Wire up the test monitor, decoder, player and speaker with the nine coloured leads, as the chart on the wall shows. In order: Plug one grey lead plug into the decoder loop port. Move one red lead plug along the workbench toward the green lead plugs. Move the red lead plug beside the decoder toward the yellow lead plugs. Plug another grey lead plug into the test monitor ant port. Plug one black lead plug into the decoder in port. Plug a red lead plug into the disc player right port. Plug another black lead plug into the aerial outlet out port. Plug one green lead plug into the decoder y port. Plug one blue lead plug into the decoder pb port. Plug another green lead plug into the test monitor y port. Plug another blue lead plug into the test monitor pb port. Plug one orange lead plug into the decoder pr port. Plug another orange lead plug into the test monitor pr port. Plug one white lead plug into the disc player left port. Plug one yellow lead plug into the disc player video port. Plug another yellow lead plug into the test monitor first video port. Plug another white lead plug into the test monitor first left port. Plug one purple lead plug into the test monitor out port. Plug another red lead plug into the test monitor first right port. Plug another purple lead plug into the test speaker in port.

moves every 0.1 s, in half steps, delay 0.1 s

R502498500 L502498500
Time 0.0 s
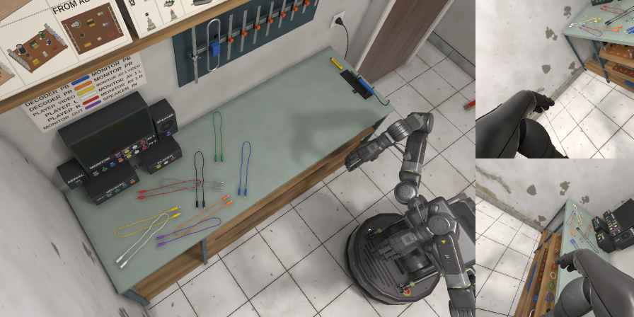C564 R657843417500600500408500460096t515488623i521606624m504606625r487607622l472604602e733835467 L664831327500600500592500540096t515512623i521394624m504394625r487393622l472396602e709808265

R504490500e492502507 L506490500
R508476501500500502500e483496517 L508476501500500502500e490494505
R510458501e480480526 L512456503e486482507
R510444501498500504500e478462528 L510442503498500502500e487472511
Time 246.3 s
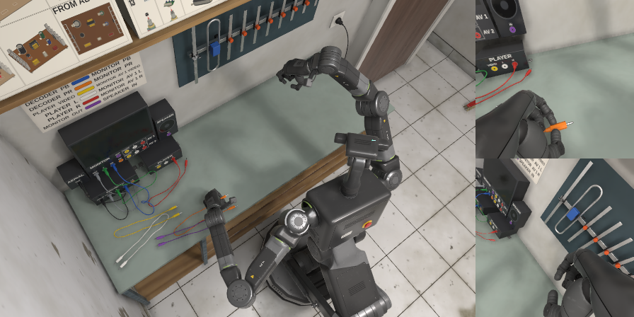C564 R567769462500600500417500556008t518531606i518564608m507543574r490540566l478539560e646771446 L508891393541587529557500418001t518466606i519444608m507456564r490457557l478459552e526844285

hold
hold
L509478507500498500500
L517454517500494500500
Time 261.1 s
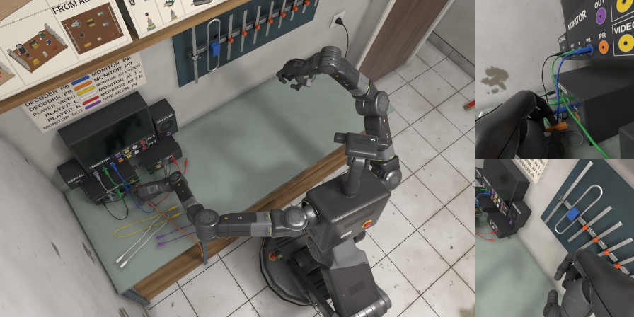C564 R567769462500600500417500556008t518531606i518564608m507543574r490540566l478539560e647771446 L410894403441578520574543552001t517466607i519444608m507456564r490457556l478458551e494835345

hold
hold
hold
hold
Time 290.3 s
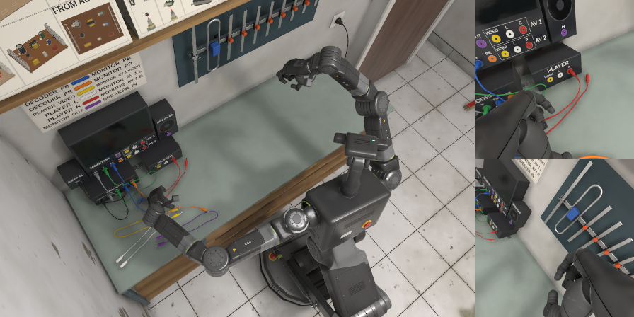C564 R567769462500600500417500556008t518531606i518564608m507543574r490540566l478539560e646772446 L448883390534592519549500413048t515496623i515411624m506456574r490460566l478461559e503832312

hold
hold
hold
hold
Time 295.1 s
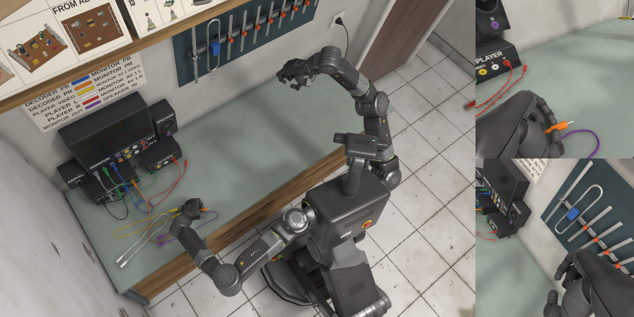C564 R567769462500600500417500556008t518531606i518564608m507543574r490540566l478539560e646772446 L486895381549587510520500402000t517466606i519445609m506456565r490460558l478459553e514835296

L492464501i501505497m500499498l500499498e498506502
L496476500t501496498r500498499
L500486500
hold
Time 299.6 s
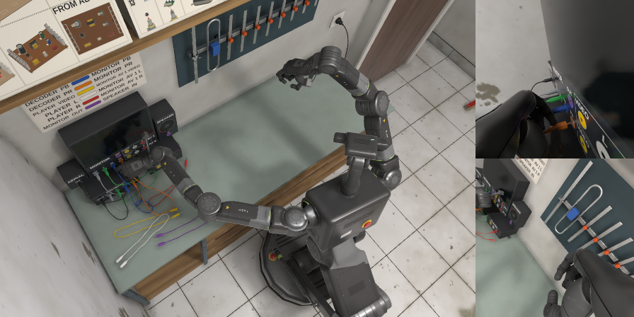C564 R567769462500600500417500556008t518531606i518564608m507543574r490540566l478539560e647771446 L399866419451583526576526560001t517466606i519445609m506456563r490457557l478458551e495831362

Lt501495498
Lt501494497i501507496
Lt502493497r500500499
Lt502492496i502508495
Lt502489494i502511493
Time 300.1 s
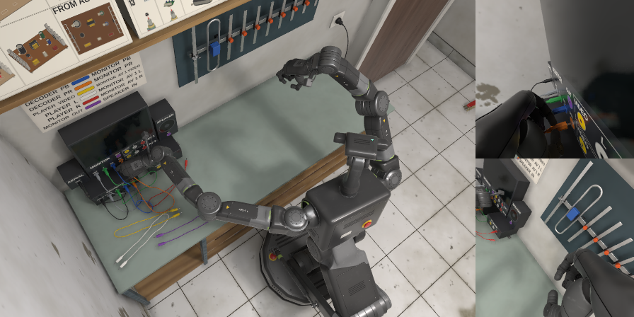C564 R567769462500600500417500556008t518531606i518564608m507543574r490540566l478539560e647771446 L399866419451583526576526560001t517466606i519445609m506456563r490457557l478458551e495831363

L500496506t503483490i504517489r500500501
L499494512t503479487i502520485
L501494520i501521484r500500499
L500494522t505479487r500500499
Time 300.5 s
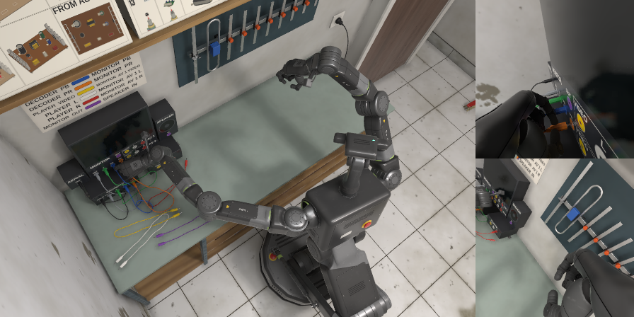C564 R566769462500600500417500556008t518531606i518564608m507543574r490540566l478539560e647771446 L398866420451583526575526560000t516465606i520444609m506456563r490457557l479458551e495831364

L500496522m500499499
L500496526
L500496528
L500496528
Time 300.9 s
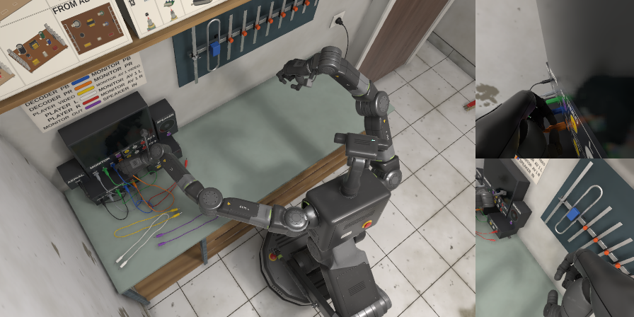C564 R567768461500600500417500556008t518531606i518564608m507543574r490540566l478539560e646771446 L398865421450583525575526561000t515465606i518444609m506455563r490457556l479458551e496832368

L504496524
hold
hold
hold
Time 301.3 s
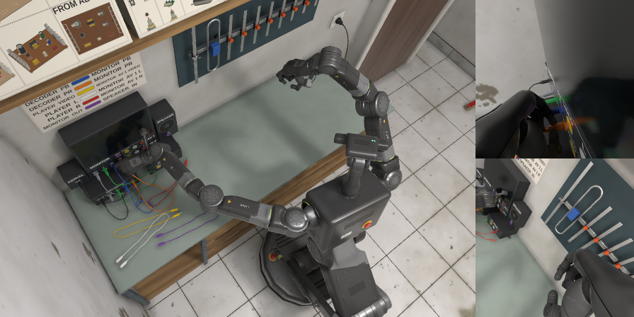C564 R566769461500600500417500556008t518531606i518564608m507543574r490540566l478539560e646772446 L397865422450583525575526561000t514464606i518444609m506455562r490457556l479458551e497832371

L505496510500502500500
L504498500500500500500
L504498498
L504498500t504484491i504517488
Lt501494498i501507497
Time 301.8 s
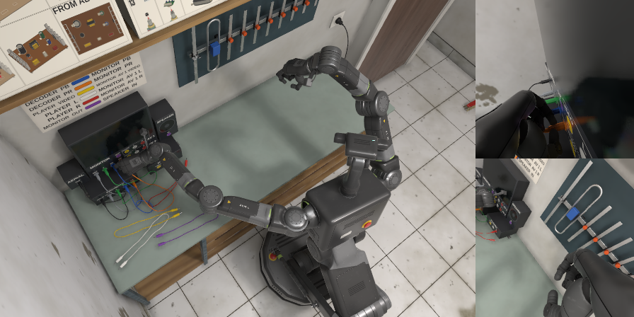C564 R567769462500600500417500556008t518531606i518564608m507543574r490540566l478539560e647772446 L397865422450583525575526561000t515464606i518444609m506455562r490457556l479458551e496832369

Lt500501500i500499500
Lt500502500
L504498502t500502500i500498500
Lt500503501i500498500
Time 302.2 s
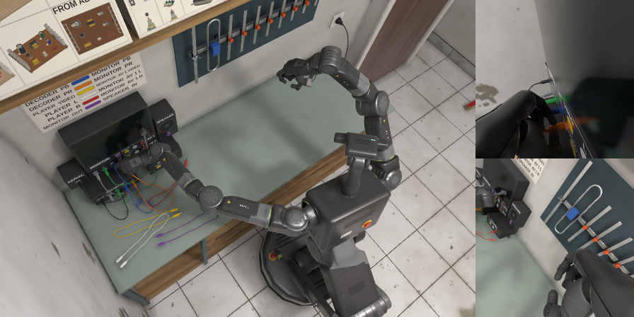C564 R567769462500600500417500556008t518531606i518564608m507543574r490540566l478539560e647771446 L397865422450583525575526561002t515465605i518442610m506455562r490457556l479458551e497832369

Lt500506501i499493499m500501502r500501501l500501501
Lt501507501i499490498m500501505r500500503
Lt502503500i499493498m500501506r500501504l501502505
Li500498499m500500506r500503505l500501504
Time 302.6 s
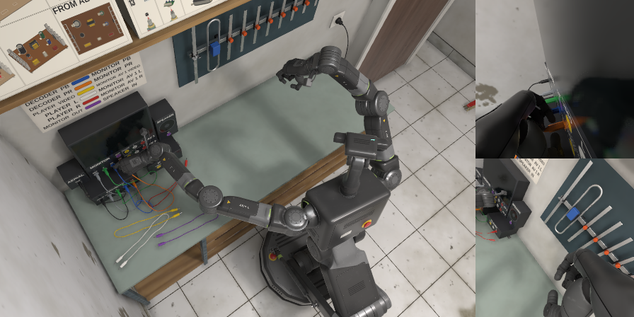C564 R567769462500600500417500556008t518531606i518564608m507543574r490540566l478539560e647771446 L397866422450583525575526561011t515471606i517436608m506456565r490458557l478459552e497832369

Lt502499500i500501500m500500506r500503504l501502504
Lm500501505r500502504l500501504
Li500501500r500500502
Lr500500502
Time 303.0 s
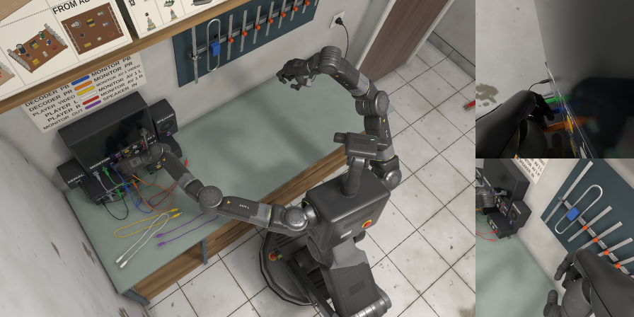C564 R567769462500600500417500556008t518531606i518564608m507543574r490540566l478539560e647771446 L397866422450583525575526561012t517472607i517434608m506456572r490461563l479461557e496832369

Lm500500501l500500501
Lr500500502
L506488498r500499501
L512474497
L520460493e494480478
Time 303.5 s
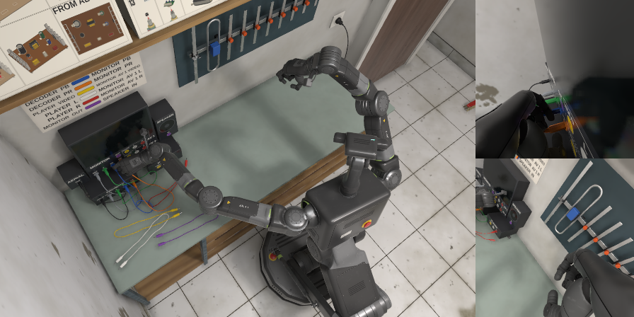C564 R566769462500600500417500556008t518531606i518564608m507543574r490540566l478539560e647771446 L397865422450583525575526561011t517471607i517434608m506457574r490460566l478461559e496832369

L527456482
L538458465
L546460446
L550460440
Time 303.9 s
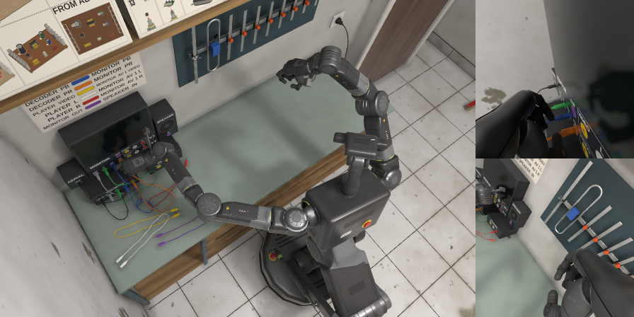C564 R567769462500600500417500556008t518531606i518564608m507543574r490540566l478539560e647771446 L403857418450583525575526561011t517471607i517434608m506457574r490460566l478461559e495828360

L544466447
L532476466
L517488483
hold
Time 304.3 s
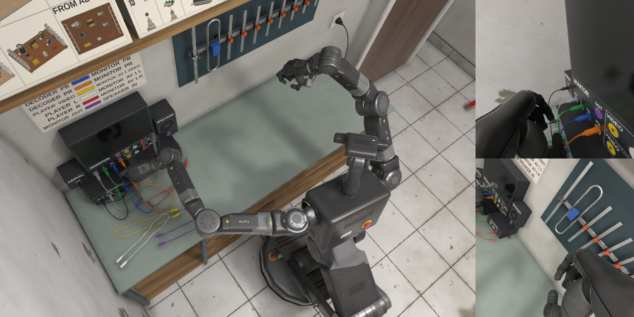C564 R567769462500600500417500556008t518531606i518564608m507543574r490540566l478539560e647771446 L410852409450583525575526561011t517471607i517434608m506457574r490460566l478461559e494827345

hold
hold
hold
L504494500
L504490502498502500500
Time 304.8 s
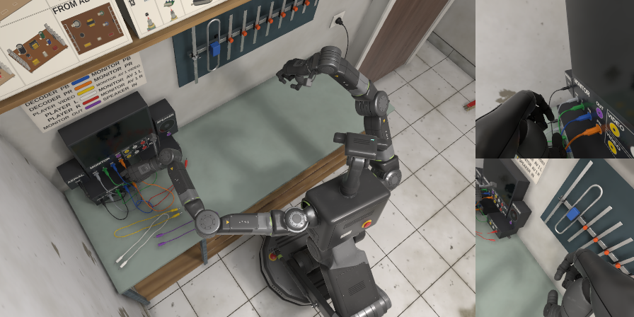C564 R566769462500600500417500556008t518531606i518564608m507543574r490540566l478539560e647771446 L410852408450583525575526561011t517471607i517434608m506457574r490460566l478461559e494827344

L504484506496502502500
L505478508496504504500
L505470510496504506500
L505464512495506508500e499504510
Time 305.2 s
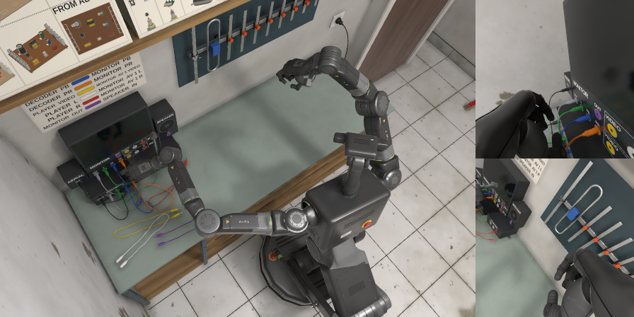C564 R567769462500600500417500556008t518531606i518564608m507543574r490540566l478539560e647771446 L410850409450583524575528560011t517471607i517434608m506457574r490460566l478461559e494827345

L505456514495506510500e499508512
L507452514493508511500e499510512
L507446514493508511500e499510514
L509442511491506513500e499510516
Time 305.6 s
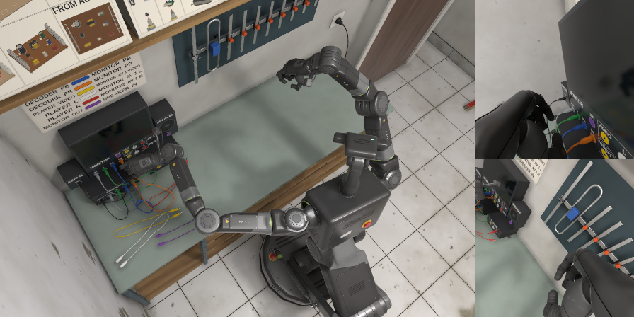C564 R566769462500600500417500556008t518531606i518564608m507543574r490540566l478539560e647771446 L410842412446581523576535555011t517471607i517434608m506457574r490460566l478461559e494828346

L509438509491506515500e499508514
L508432503491504515500e499510516
L508430495491502515500e499512516
L509430489489500515500e501516514
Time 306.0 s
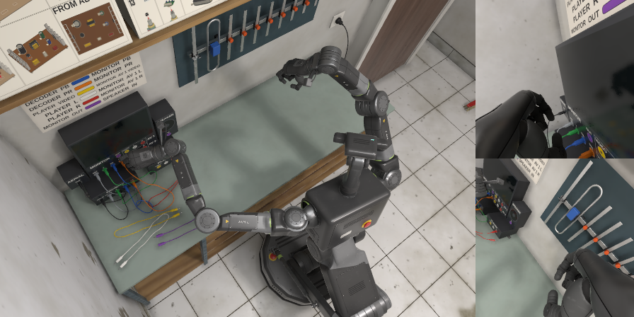C564 R567769462500600500417500556008t518531606i518564608m507543574r490540566l478539560e646772446 L411831414440577521575544550011t517471607i517434608m506457574r490460566l478461559e494829349

L509430481489498515500e501518514
L508430471489496513500e499518520
L505432460491492511500e501520516
L506438449491488511500e501522516
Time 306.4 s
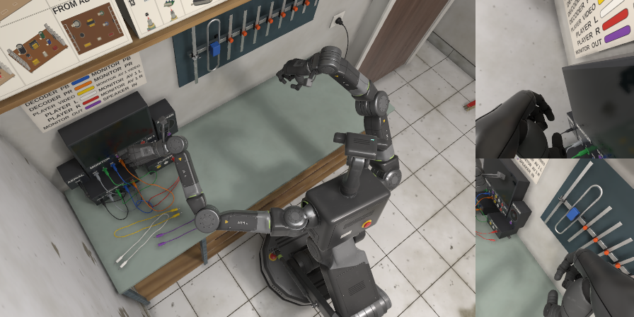C564 R567769462500600500417500556008t518531606i518564608m507543574r490540566l478539560e646771446 L412818410433573515570554547011t517471607i517434608m506457574r490460566l478461559e494832351

L505444437491486509500e501524514
L505454425490482505500e503526514
L503462412490480501500e503528514
L505474403492476499500e503528512
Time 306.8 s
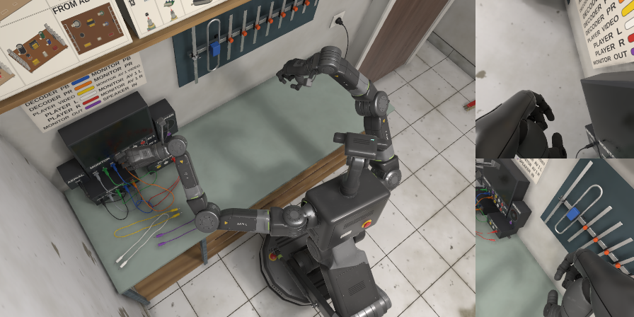C564 R567769462500600500417500556008t518531606i518564608m507543574r490540566l478539560e646772446 L413807399429570504563561549011t517471607i517434608m506457574r490460566l478461559e494837354

L506484395494474496500e503528512
L508488393498472494500e505528516
L510492393504472494500e508530523
L513498401512472497500e508530533
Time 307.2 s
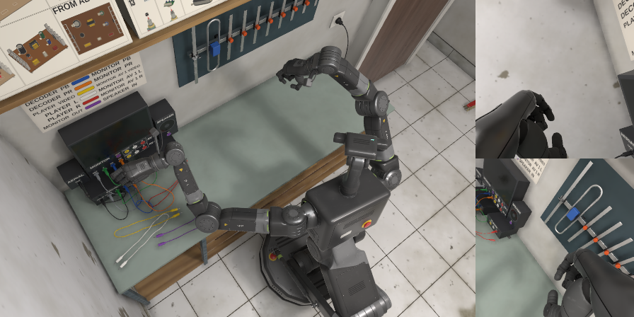C564 R566769462500600500417500556008t518531606i518564608m507543574r490540566l478539560e646771446 L413803378431572490556561556011t517471607i517434608m506457574r490460566l478461559e495842356

L513500411520472501500e511528543
L514504421527472506500e514522557
L513510431533470510500e519518571
L512522441537470509500e524512578
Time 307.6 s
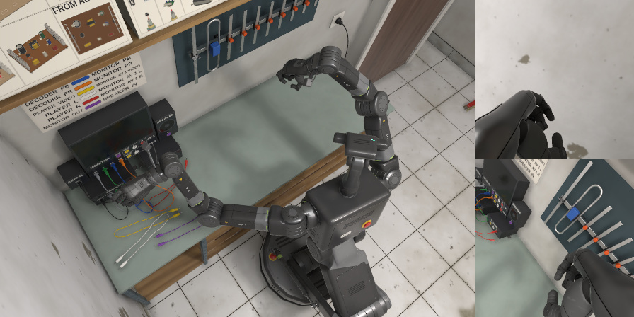C564 R567769462500600500417500556008t518531606i518564608m507543574r490540566l478539560e646772446 L415804360434574487545553572011t517471607i517434608m506457574r490460566l478461559e497848364

L513534453537470509500e526506584
L513546463535470507500e530502586
L514556473530470504500e534498586
L517566483526472500500e538492581
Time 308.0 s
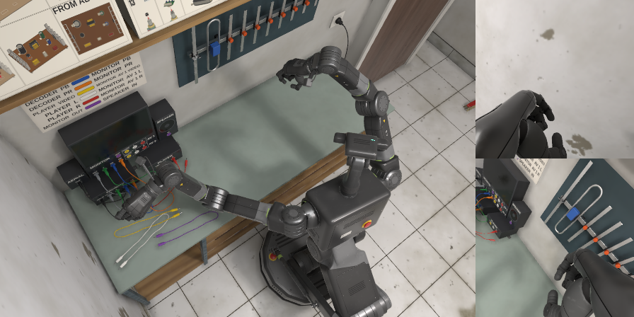C564 R567769462500600500417500556008t518531606i518564608m507543574r490540566l478539560e647772446 L417811350432573492527535590011t517471607i517434608m506457574r490460566l478461559e502850379

L518570495522476494500e540490575
L520574503518480493500e539488569
L521572510513484491500e539488561
L521568516509486489500e538486553
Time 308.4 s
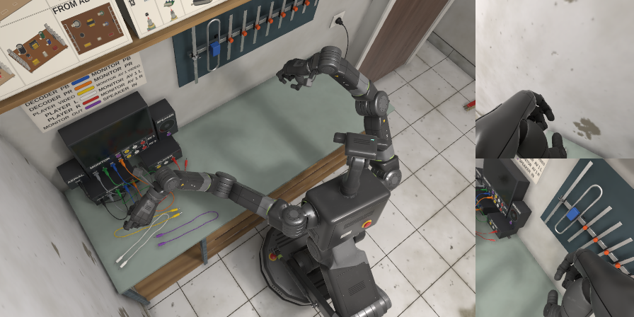C564 R567769462500600500417500556008t518531606i518564608m507543574r490540566l478539560e646772446 L420826348436577493512520597011t517471607i517434608m506457574r490460566l478461559e509848394

L521566518507488487500e536486548
L522560520505492488500e533488542
L522552522503494488500e529490534
L520542521501496490500e526490528
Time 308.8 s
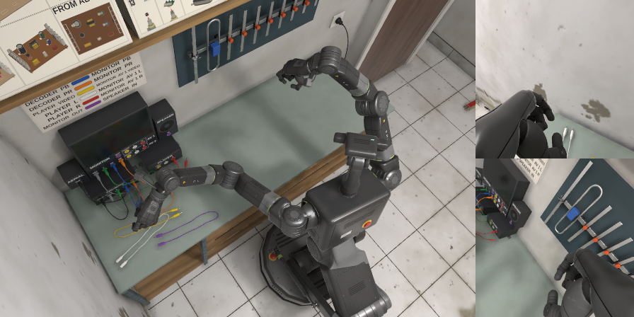C564 R567769462500600500417500556008t518531606i518564608m507543574r490540566l478539560e646772446 L424840351443582492506514599011t517471607i517434608m506457574r490460566l478461559e517846404

L517536517499496492500e522492522
L513526513500498494500e515494517
L511516511500500494500e509498509
L506506506e504498504
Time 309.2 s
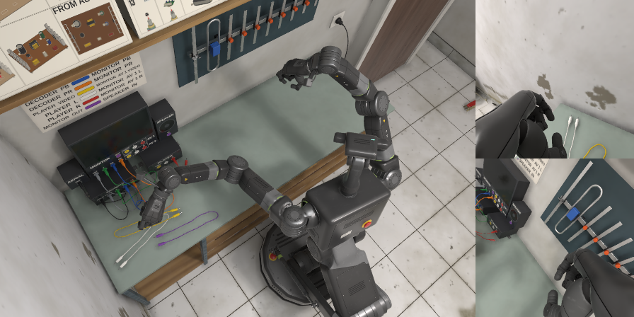C564 R567769462500600500417500556008t518531606i518564608m507543574r490540566l478539560e646771446 L427848355448585491505513599011t517471607i517434608m506457574r490460566l478461559e521844409

L504500502
hold
hold
hold
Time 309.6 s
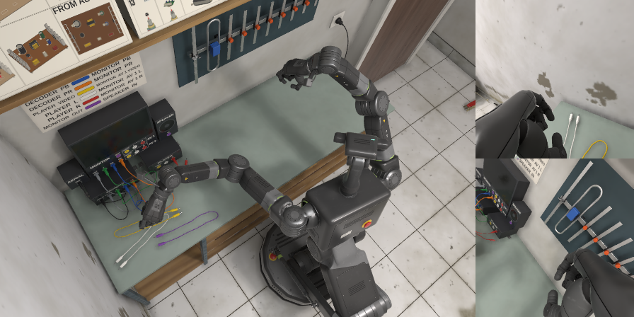C564 R567769462500600500417500556008t518531606i518564608m507543574r490540566l478539560e646771446 L428850355449586491505513599011t517471607i517434608m506457574r490460566l478461559e522844409

B500502499
B499511492
L502498498 B497525483
B496538474
B496543471
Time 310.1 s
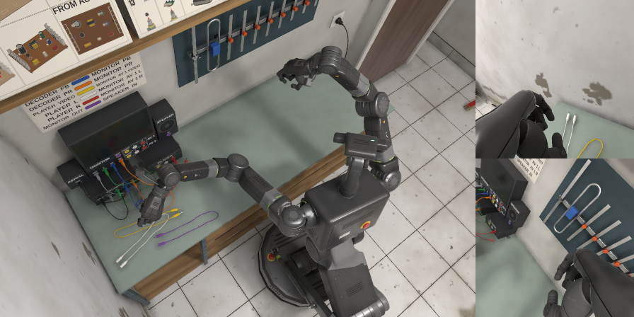C564 R567769462499600500418500558008t518531606i518564608m507543574r490540566l478539560e644771443 L425849359449585492508513599011t517471607i517434608m506457574r490460566l478461559e519844409

B497540473
B498530480
B499514491
hold
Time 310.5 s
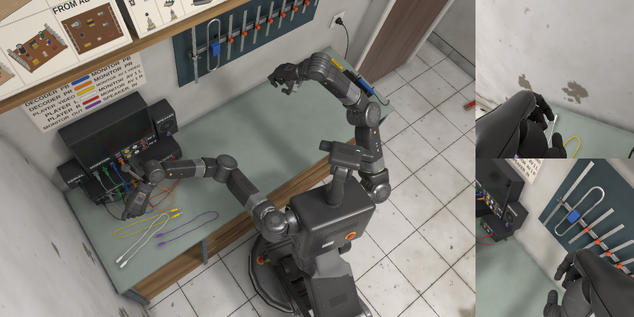C564 R557769457501600500423500564008t518531606i518564608m507543574r490540566l478539560e637771434 L409851365449586497515513598011t517471607i517434608m506457574r490460566l478461559e510844410

hold
hold
hold
hold
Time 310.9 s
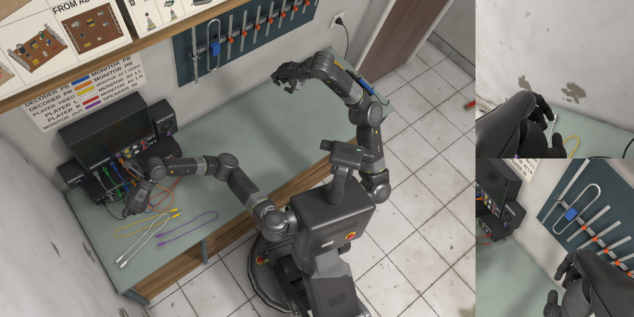C564 R560768458499600500423500564008t518531606i518564608m507543574r490540566l478539560e637771434 L411849367448586497515513598011t517471607i517434608m506457574r490460566l478461559e510844410

hold
hold
hold
hold
